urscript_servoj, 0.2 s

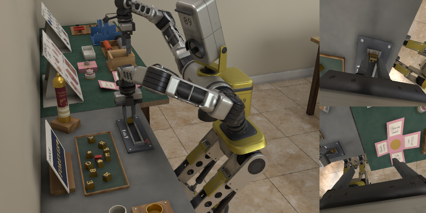R joints 166 60 -129 98 -52 115 -145, 319 -340 266, 0 0 -100, 0 -100 0, 110. L joints 119 0 -108 91 -60 74 -7, 369 -72 43, 0 0 -100, -100 -2 0, 24. Torso joints 232. Base. Camera 590 1306 823, -22 -86 -46, -97 26 -2
servoj([2.9019, 1.0463, -2.2502, 1.7189, -0.9066, 2.0140, -2.5359]) # right
rq_move(0) # right
servoj([2.0757, -0.0071, -1.8923, 1.5836, -1.0417, 1.2836, -0.1267]) # left
rq_move(199) # left
set_torso([0.232])
set_base([0.000, 0.000, 0.0000])

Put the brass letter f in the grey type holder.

servoj([2.0662, -0.0150, -1.8975, 1.5793, -1.0483, 1.2758, -0.1233]) # left
rq_move(255) # left
set_base([0.000, 0.000, 0.0002])
